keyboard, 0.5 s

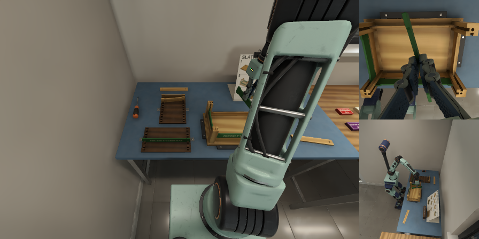R 334 463 501, 0 100 0, 97 0 26, 5. Base. Head 0 53. Camera 688, 0 79 61, 100 0 0

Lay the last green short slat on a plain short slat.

> d102 f18 s36 e13 x5
